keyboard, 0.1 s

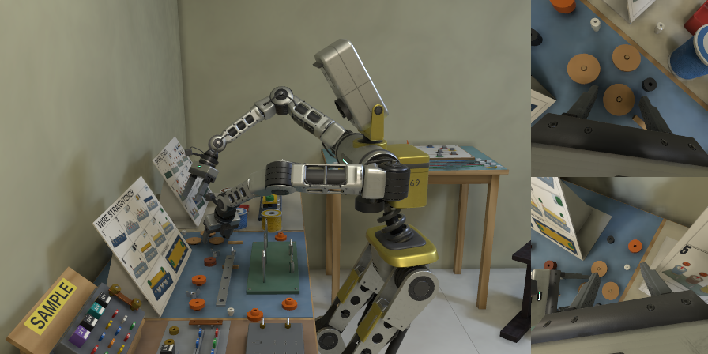R -277 588 1804, -45 82 -36, -63 0 78, 71. L -185 712 1713, -27 82 51, 88 0 47, 73. Base. Camera 733, -1 28 96, 100 2 0

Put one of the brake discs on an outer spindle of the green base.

-
